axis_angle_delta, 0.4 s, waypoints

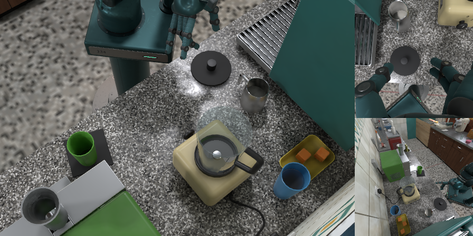R 271 304 205, 35 40 -85, 77 -64 1, 68, tips 0 -48 145, 35 100 131, 12 38 146, -12 38 146, -35 101 131. Camera 965 300 1134, -42 -4 -91, -12 99 2

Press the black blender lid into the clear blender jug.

position: -4.6 -0.3 -9.3; rotation: -0.31 0.36 0.88 6.4; gripper: 7.2; thumb: 0.0 0.1 -0.1; index: 0.0 0.2 -0.3; middle: 0.0 0.7 0.0; ring: 0.0 0.7 0.0; little: 0.0 0.3 -0.3
